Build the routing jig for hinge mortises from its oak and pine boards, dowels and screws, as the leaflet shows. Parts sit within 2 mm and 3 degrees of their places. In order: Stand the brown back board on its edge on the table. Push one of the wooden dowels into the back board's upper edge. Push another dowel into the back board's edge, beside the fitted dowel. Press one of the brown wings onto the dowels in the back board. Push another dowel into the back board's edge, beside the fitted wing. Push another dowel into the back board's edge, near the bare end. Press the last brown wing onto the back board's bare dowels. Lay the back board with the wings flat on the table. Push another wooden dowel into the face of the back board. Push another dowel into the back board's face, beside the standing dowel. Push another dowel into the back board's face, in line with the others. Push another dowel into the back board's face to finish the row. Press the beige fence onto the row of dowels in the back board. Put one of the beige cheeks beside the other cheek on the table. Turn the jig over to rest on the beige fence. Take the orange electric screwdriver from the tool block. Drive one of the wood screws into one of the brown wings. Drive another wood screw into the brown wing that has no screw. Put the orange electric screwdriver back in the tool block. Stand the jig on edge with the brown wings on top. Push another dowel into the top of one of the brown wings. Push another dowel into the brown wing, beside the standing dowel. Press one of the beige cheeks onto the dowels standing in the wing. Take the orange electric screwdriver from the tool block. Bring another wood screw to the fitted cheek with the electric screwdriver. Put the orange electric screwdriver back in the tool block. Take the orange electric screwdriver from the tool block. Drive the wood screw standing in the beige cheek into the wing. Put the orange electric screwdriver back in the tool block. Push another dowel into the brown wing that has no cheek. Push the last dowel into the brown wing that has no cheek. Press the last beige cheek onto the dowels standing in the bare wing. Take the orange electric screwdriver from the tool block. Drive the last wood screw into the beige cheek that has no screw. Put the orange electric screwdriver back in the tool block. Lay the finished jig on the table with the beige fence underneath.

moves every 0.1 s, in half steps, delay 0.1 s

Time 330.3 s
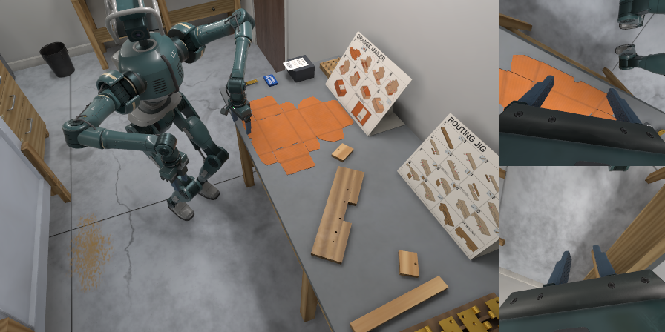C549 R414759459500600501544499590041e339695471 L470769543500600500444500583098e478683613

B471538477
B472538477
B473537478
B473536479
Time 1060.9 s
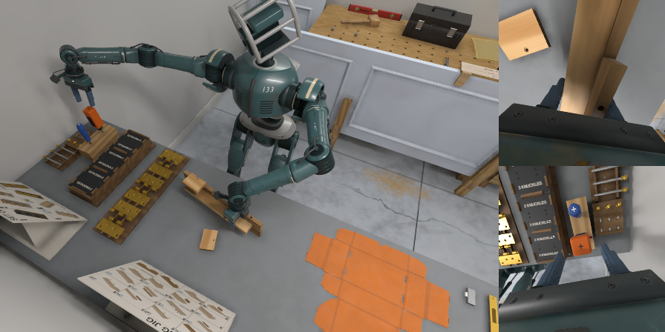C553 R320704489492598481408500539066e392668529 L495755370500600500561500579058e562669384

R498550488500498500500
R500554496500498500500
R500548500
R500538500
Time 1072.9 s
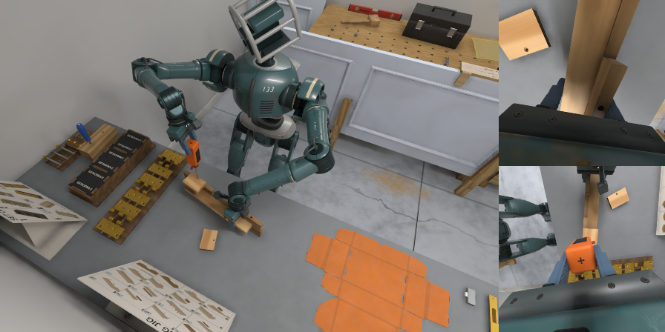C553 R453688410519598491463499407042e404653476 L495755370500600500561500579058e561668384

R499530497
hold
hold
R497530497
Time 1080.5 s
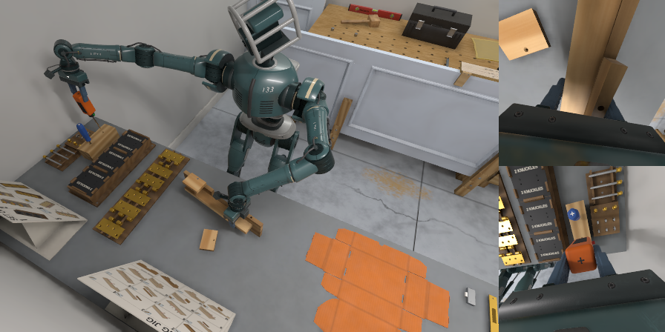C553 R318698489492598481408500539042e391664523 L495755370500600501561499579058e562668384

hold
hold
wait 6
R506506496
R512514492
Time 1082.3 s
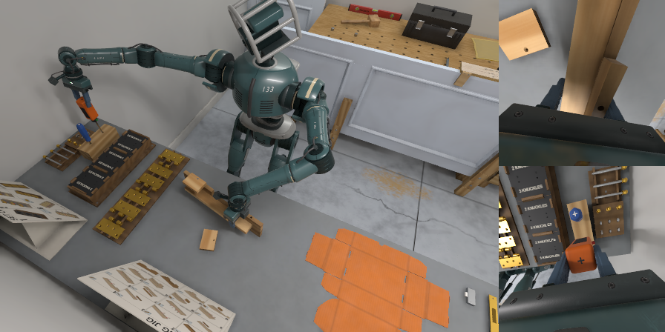C553 R320704487492598481408500539042e391666526 L495755370500600501561499579058e562668384

hold
hold
hold
R500516500497500501500
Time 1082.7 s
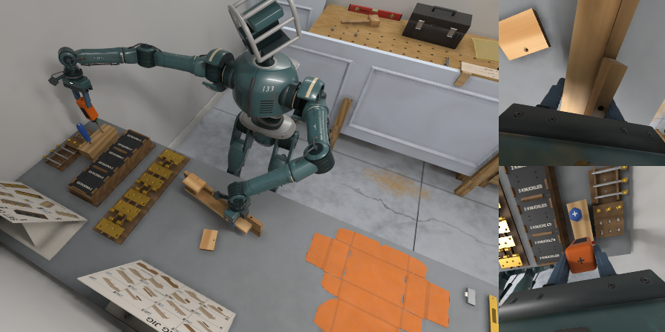C553 R320704487492598481408500539042e391666527 L495755370500600501561499579058e561668384

R500534500
R500552500
R496574500499500497500
R492588503
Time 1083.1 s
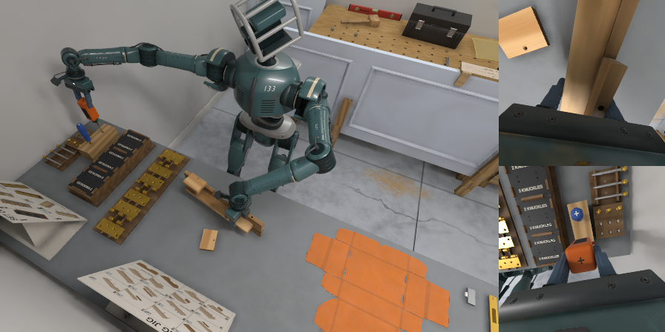C553 R321707487490598481408498539042e392667528 L496755370500600500560500580058e561668384

R496556500499500497524
R503516499
hold
hold
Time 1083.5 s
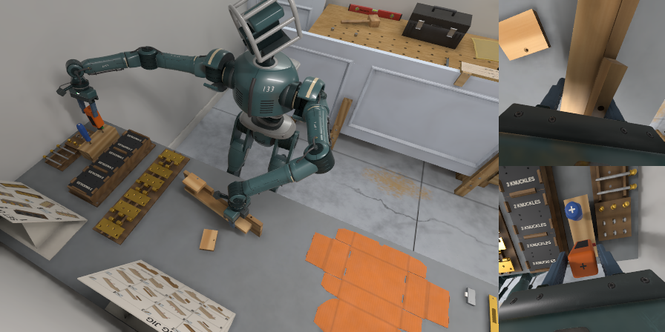C553 R320718487492598480408500539059e392671530 L495755370500600500561500579058e561668384

hold
hold
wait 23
L501500498500500500510
L501502498500500500504
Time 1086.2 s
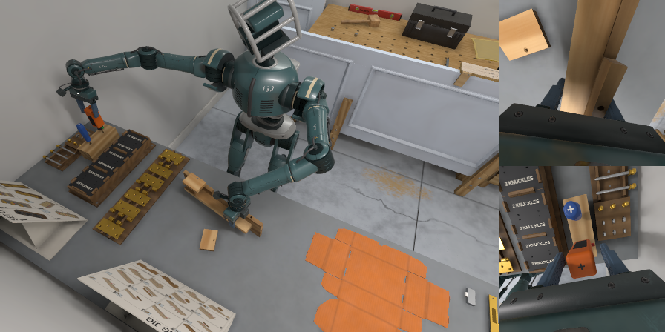C553 R320718487492598480408500539066e392671530 L495755370500600501561499579058e561668384

hold
hold
L499498502
hold
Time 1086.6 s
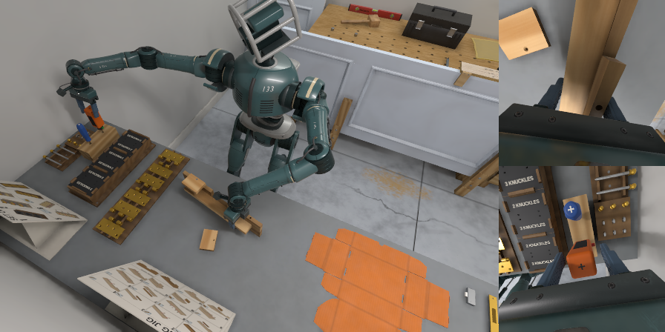C553 R320718487492598480408500539066e392671530 L495755370500600501561499579062e561668384

L489498510
L470498524
L447500542
L430500555
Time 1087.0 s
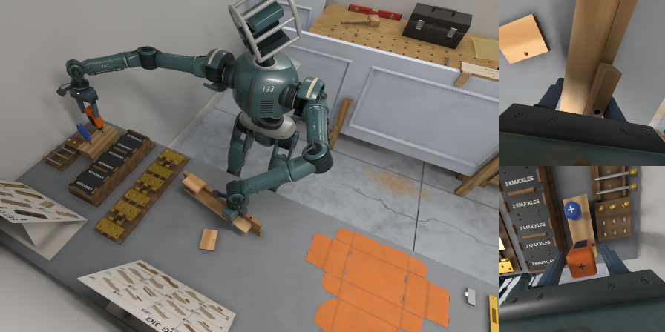C553 R320718487492598481408500539066e392671530 L493755371500600500561500580062e559668384

L423500560
L427500558
L439502550
L453500538
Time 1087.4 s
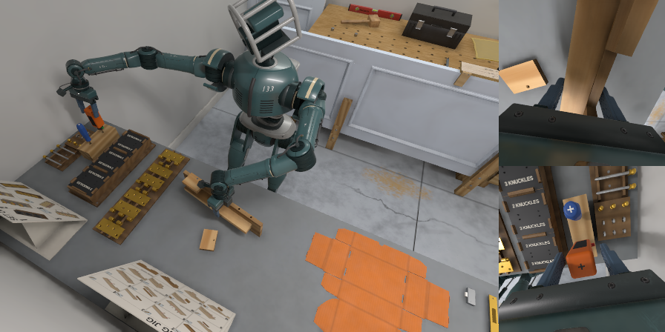C553 R320718487492598481408500539066e392671530 L477755384500600500561499579062e545669387

L470500524
hold
L497500503500500500460
L498500499499500502460
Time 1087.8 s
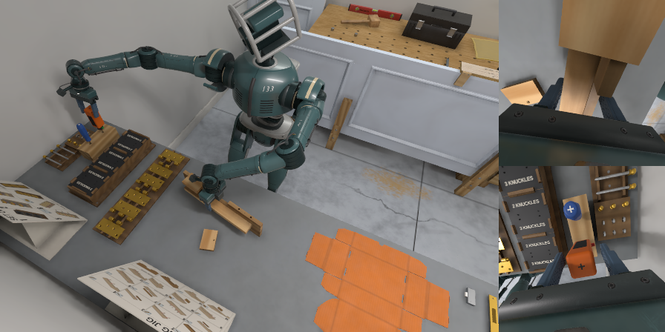C553 R320718487492598481408500539066e392671530 L470755389500600500561499579062e539670390

L497500501500500500460
L499500502500500500460
L499500502500500500460
L499500502500500500460
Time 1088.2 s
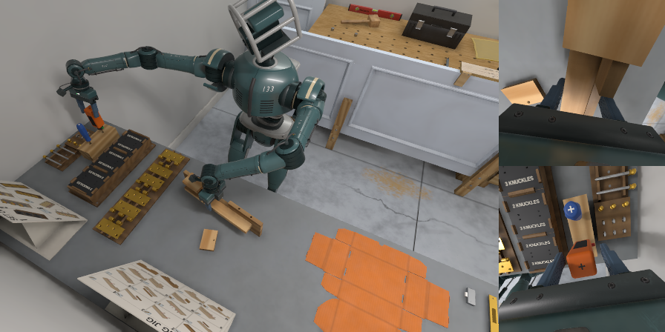C553 R320718487492598481408500539066e392671530 L470755389500600500561500580058e539670390

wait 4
R500496500 L499496502
R500478500 L499476502
R500456500 L500448500
R502440501 L501418498
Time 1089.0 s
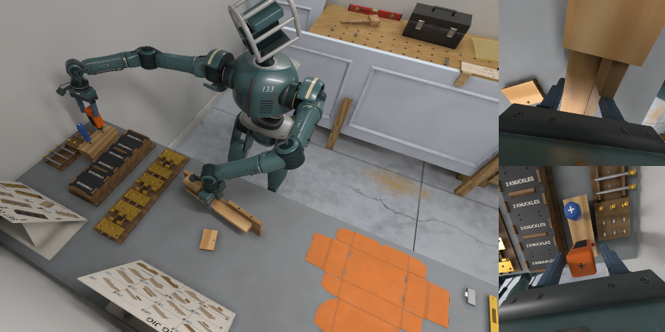C553 R320716487492598481408500539066e392670530 L470754390500600500561499579058e539669390

R502436501 L500404500
R500444500 L499406502
R500456500 L500414500
R499476502 L500432500
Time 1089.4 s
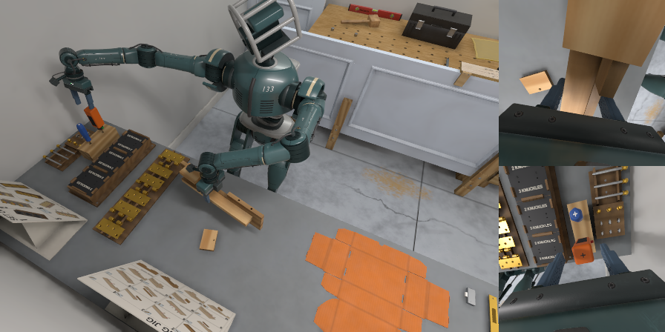C553 R320705487492598480408500539066e391667527 L470738390500600500561500580058e542660390

L500446500
L500468500
hold
R502500501 L502496501500500500500
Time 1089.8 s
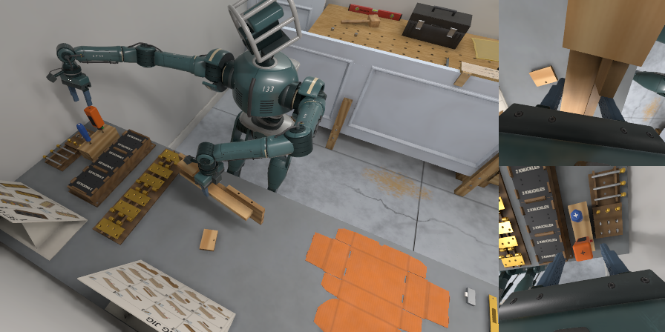C553 R320701487492598480408500539066e391665526 L470725389500600500561500580058e543655390

hold
hold
L499496502
hold
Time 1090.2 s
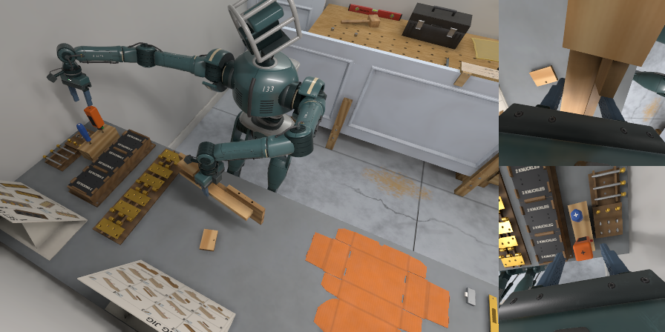C553 R320701487492598481408500539066e391665526 L470725390500600500561500580058e544655390

hold
B500501501
B500502502
B500504502
B499505503
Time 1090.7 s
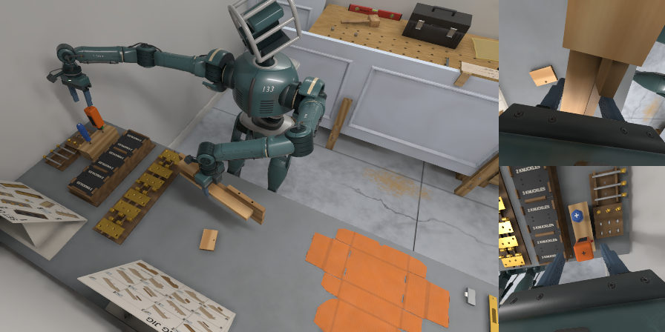C553 R320701486492598480408500539066e392665526 L470725389500600500560500580058e544655390

B499506505
B499507506
B500509506
R500500500 B499510507
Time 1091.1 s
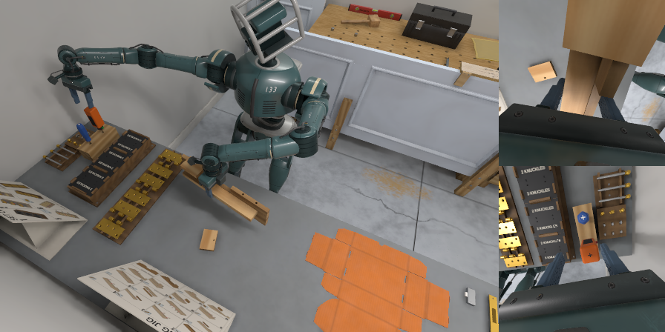C553 R322701483492598480407500538066e394665523 L473725388500600500560500580058e548655390

B499510508
B499510508
B499511508
B499511508
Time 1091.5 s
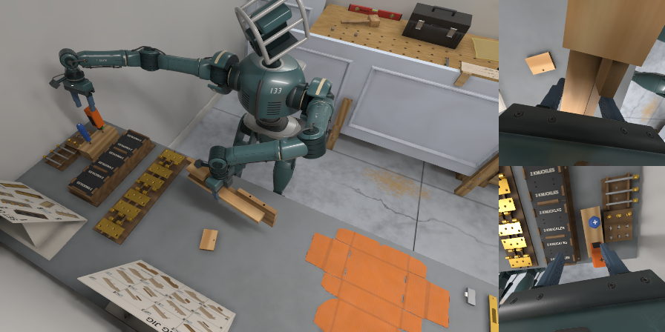C553 R326701477492598480407500536066e397665518 L480725385500600500558500582058e554655388

B499510507
B500509507
B500508506
B499508506
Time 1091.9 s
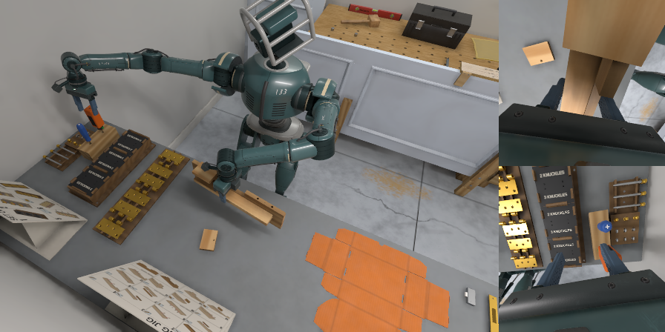C553 R331701471493598480406500534066e401665514 L487725382500600500556500583058e560655387

B499507505
B499505504
B500503503
B500502502
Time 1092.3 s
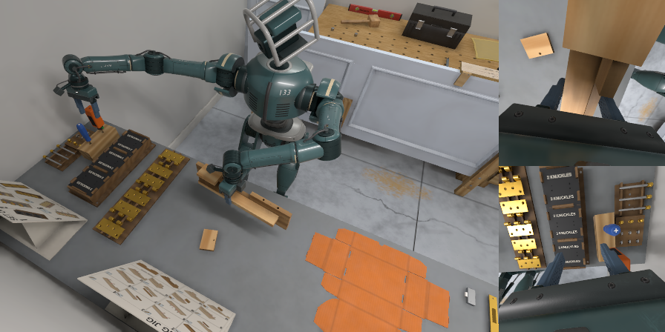C553 R335701467493598480405500532066e403665511 L491725381500600500555500584058e565655387

hold
B500501500
B500503501
B500505503
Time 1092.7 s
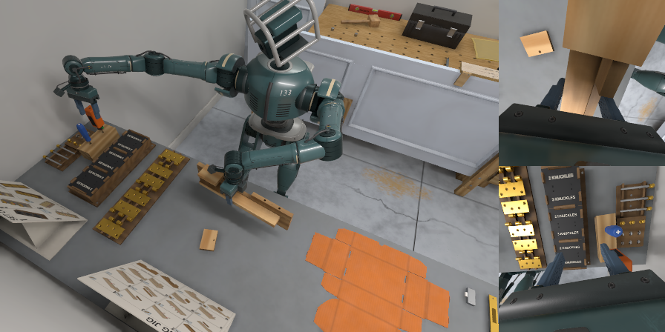C553 R335701466493598480405500532066e404665510 L492725380500600500554500584058e566655387

B499506505
B499507506
B499508506
B499509506
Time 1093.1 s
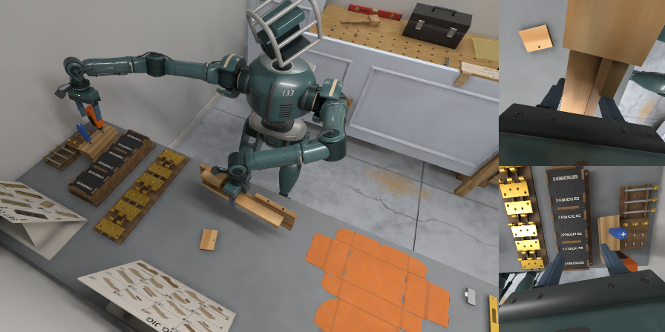C553 R338701462493598480405500531066e406665508 L496726379500600500553500585058e569655386

B499509507
B499510508
B499511508
B499511508
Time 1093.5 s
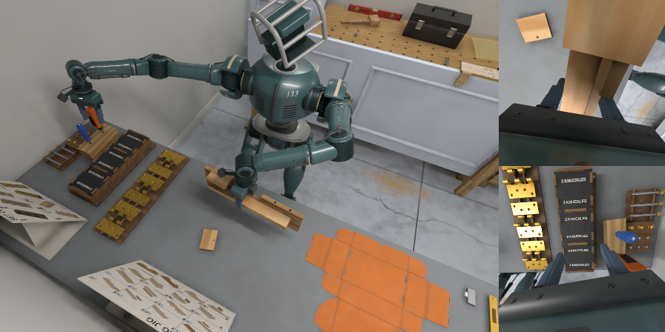C553 R342701457494598480404500529066e409665504 L502725377500600500551500586058e575655386

B500510508
B500510507
B499509506
B499508506
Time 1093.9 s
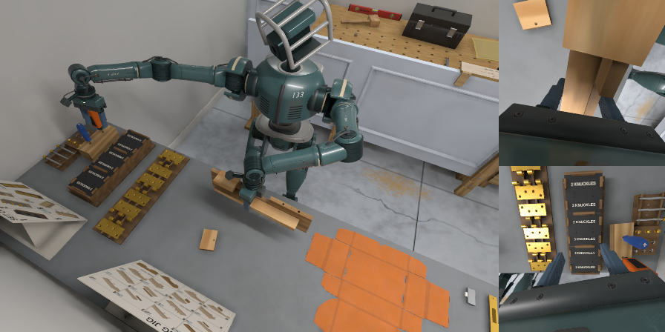C553 R347701451494598480404500527066e413665500 L509726375500600500550500587058e582655385

B499507506
B500506505
B500505503
B500503502
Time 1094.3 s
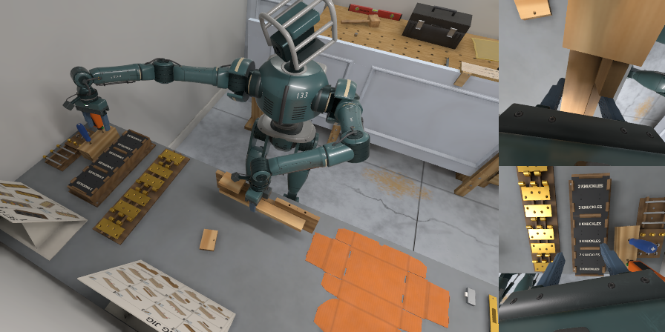C553 R351701447495598480403500525066e416665497 L514726373500600500548500588058e587655385

hold
B499501501
B500502501
B500503503
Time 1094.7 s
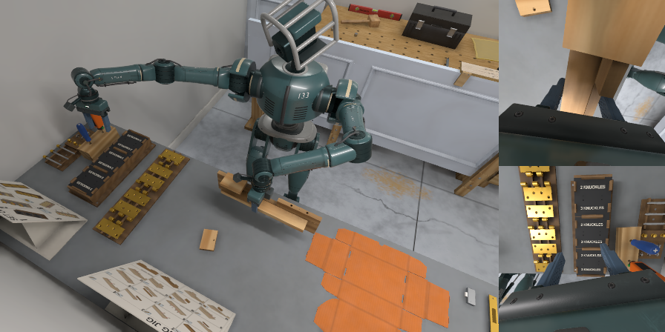C553 R352701446495598480403500525066e417665496 L515726373500600500548500588058e588655385

B500505504
B499506505
B499507505
B499508506
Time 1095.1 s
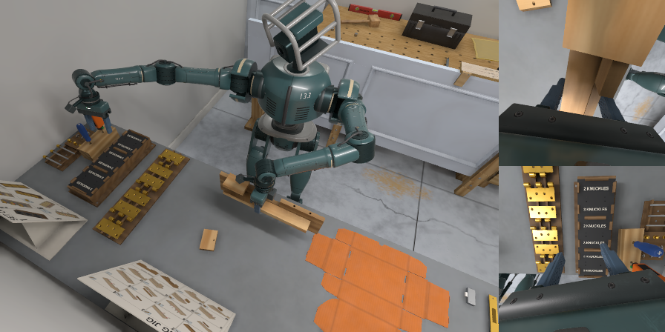C553 R354701444495598479403500524066e419665494 L518726372500600500547500588058e591655385

B499510507
B499510507
B499511508
B499511508
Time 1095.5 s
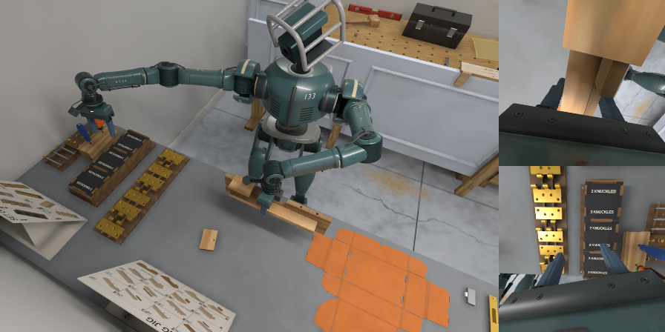C553 R358701440495598479402500522066e422665491 L523726371500600500545500589058e597655385

B499510508
B500510507
B500510507
B499509507
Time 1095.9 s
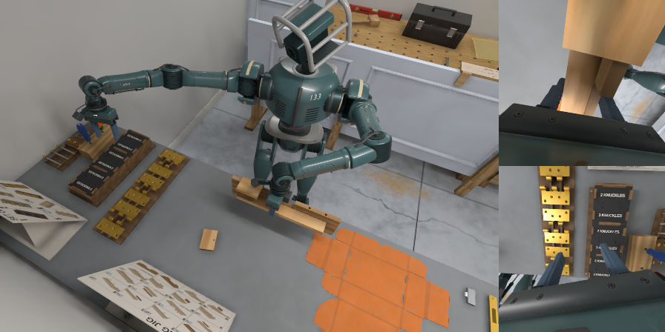C553 R364701433496598479402500519066e427665486 L531725369500600500543500590058e603655385

B499508506
B499507505
B500505504
B500504503
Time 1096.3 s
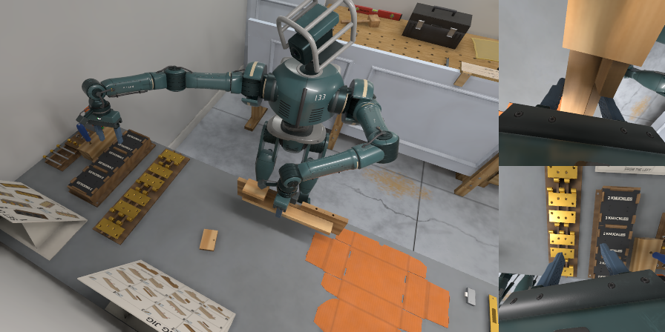C553 R369701430496598479402500518066e430665483 L536725368500600500542500591058e609655385

hold
B499501501
B500501501
B500502502
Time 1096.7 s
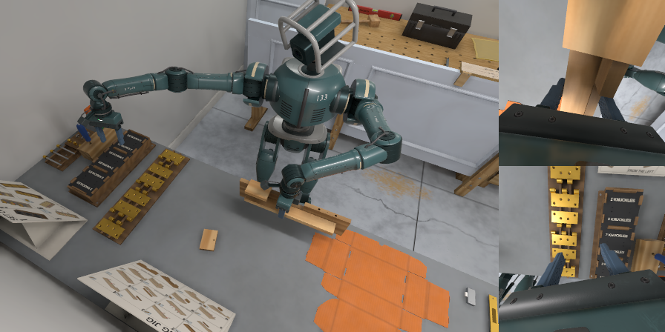C553 R370701428496598479401500517066e431665482 L539726367500600500541500591058e610655385

B500504503
B499505504
B499507505
B499508506
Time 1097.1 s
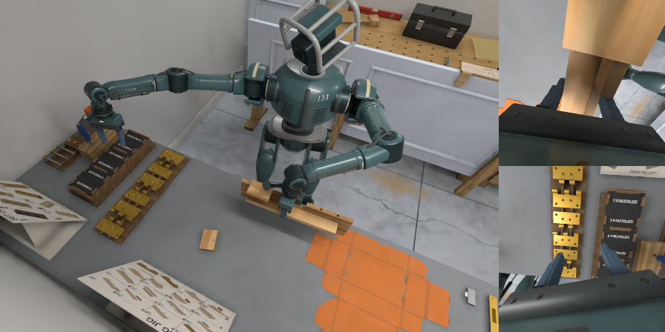C553 R372701426497598479401500516066e433665481 L541726367500600500540500592058e612655385

B499509506
B499510507
B500510507
B500510508
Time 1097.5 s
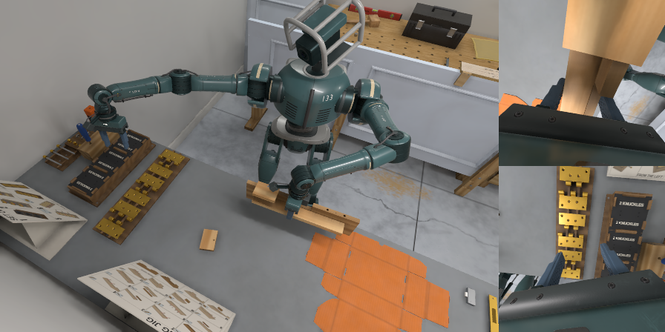C553 R377701422497598479401500514066e436665478 L547726366500600500538500592058e618655385

B499510508
B499511508
B499510507
B499509507
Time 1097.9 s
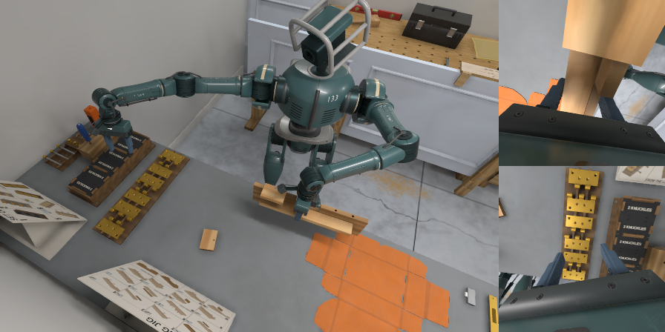C553 R382701417497598479401500512066e441665474 L553726365500600500537500593058e625655386

B499509507
B499508506
B500506504
B500505503
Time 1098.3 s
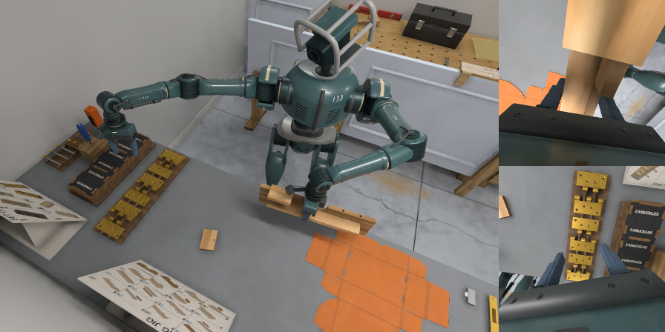C553 R388701413498598479401500510066e445665471 L560726364500600500534500594058e630655386

B500503503
hold
B500501501
hold
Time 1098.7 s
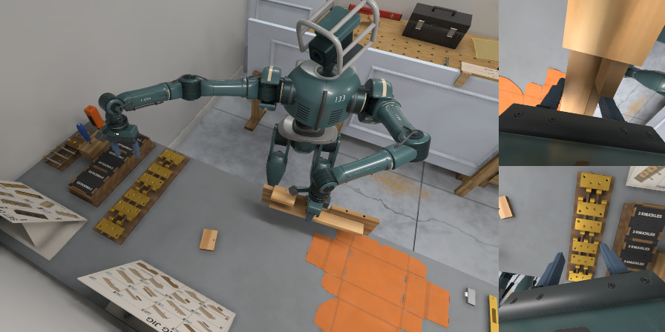C553 R390701411498598479400500509066e446665470 L562726363500600500534500594058e632655386

B499503502
B499505504
B499507505
B500507505
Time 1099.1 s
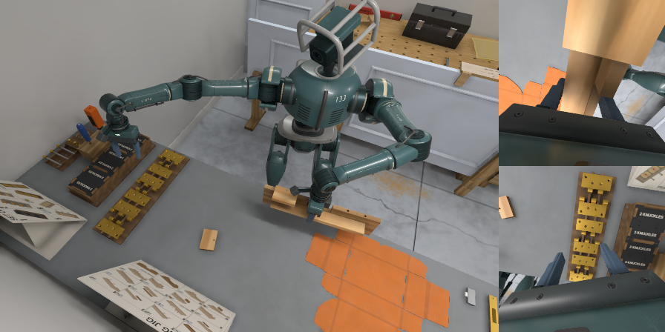C553 R391701410498598479400500509066e448665469 L563726363500600500533500594058e634655387

B500508506
B499509507
B499510507
B499511507
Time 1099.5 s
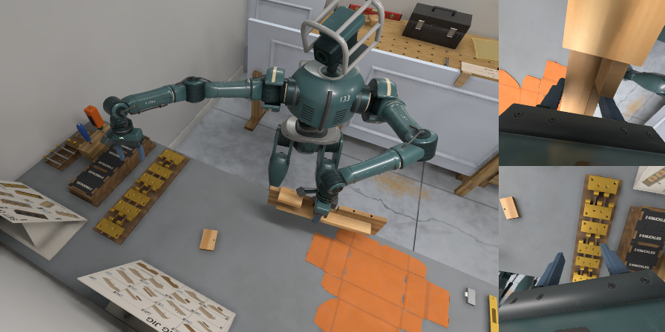C553 R395701407498598479400500507066e451665466 L569726363500600500532500595058e639655387

B499511508
B499511508
B499510508
B499509507
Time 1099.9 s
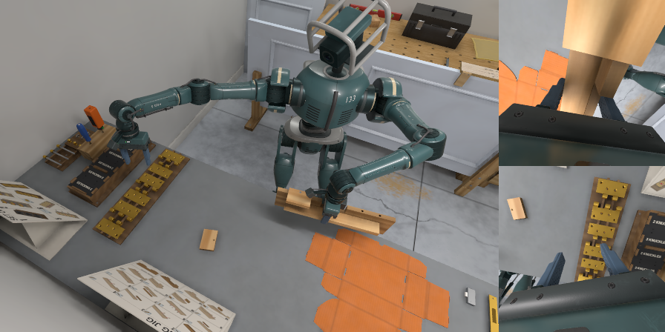C553 R403701401499598479400500505066e456665463 L577726362500600500529500596058e646655388

B499509507
B500508506
B500507505
B499506504
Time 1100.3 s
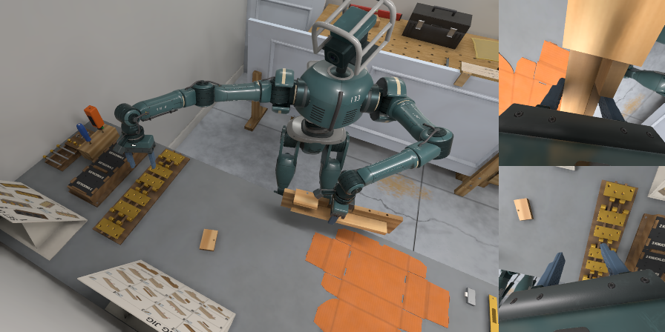C553 R408701398499598479400500503066e461665460 L583725362500600500527500596058e652655389

B499504503
B500503502
hold
B500501501
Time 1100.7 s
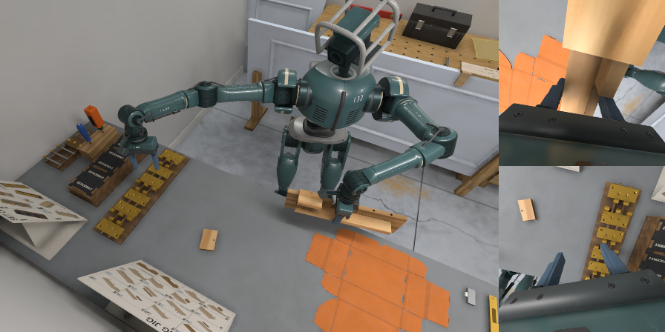C553 R411701396499598479400500502066e463665459 L586725362500600500527500596058e655655390

B500502502
B499503503
B499505504
B499507505
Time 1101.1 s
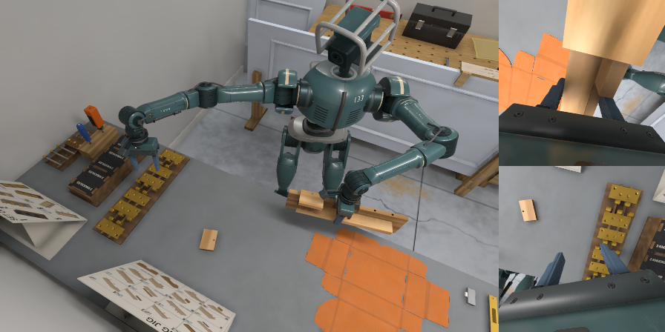C553 R412701395500598479400500501066e464665458 L588725362500600500526500597058e656655390

B500508506
B500509506
B499509507
B499510507
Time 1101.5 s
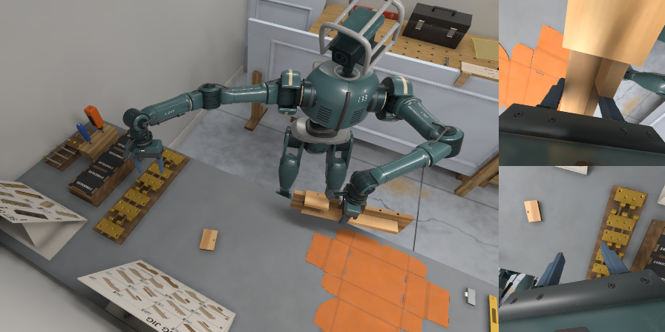C553 R417701392500598479400500500066e467665456 L593726361500600500524500597058e660655391

B499510508
B499511508
B499511508
B499510507
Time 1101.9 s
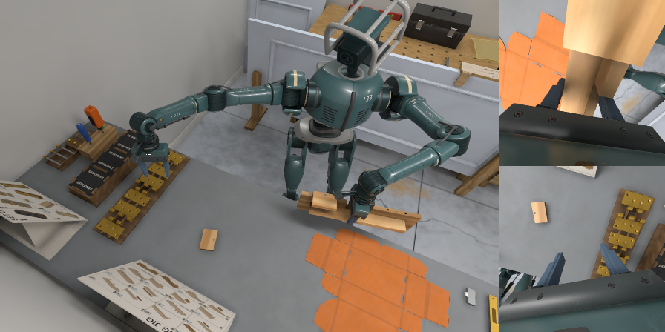C553 R423701388500598479400500497066e472665453 L600726361500600500522500597058e667655392

B499509507
B499508507
B500508506
B500507504
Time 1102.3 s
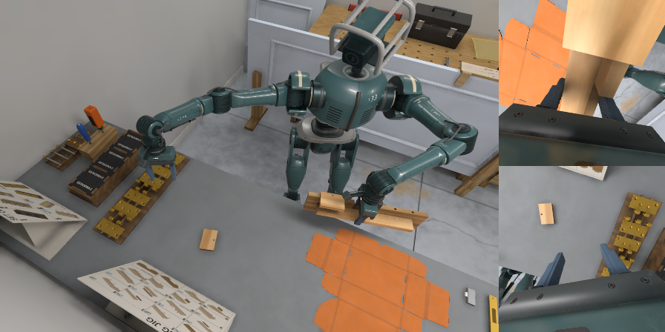C553 R429701385501598479400500496066e477665450 L606726361500600500520500598058e673655394

B500505503
B499503503
hold
hold
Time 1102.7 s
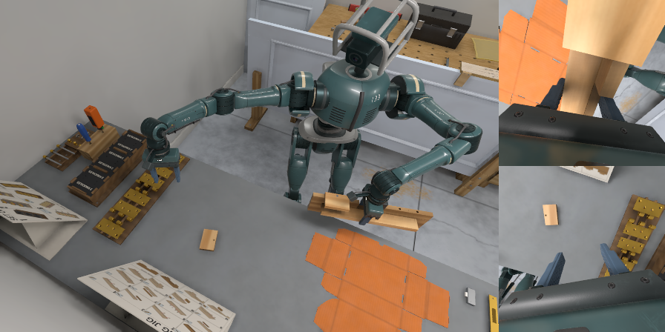C553 R433701382501598479400500494066e480665449 L610726361500600500519500598058e676655395

B500501501
B500503502
B500505503
B500506504
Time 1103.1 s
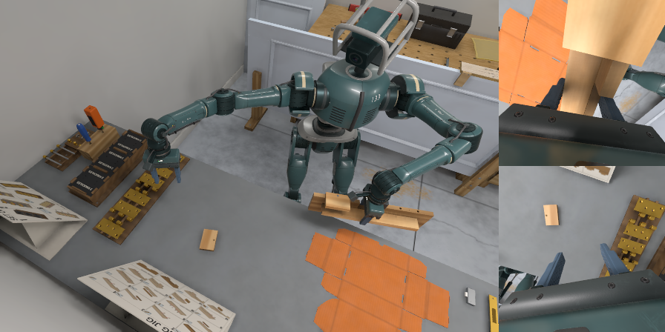C553 R434701382501598479400500494066e480665449 L611726362500600500519500598058e677655395

B499507506
B499509507
B499510507
B499510507
